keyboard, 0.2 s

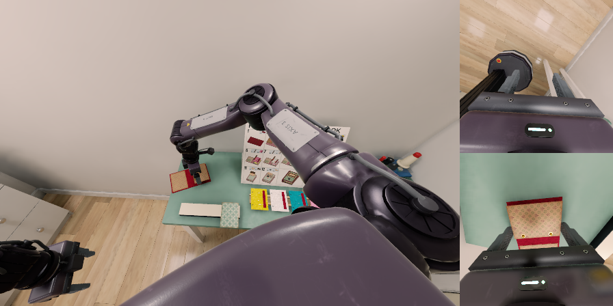R -162 657 392, 0 100 0, 34 0 -94, 101. L -419 566 9, 0 100 0, -34 0 94, 70. Base. Head -29 52. Camera 1485, 0 79 62, 100 0 0

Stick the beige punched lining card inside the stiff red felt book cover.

R> f8 x6
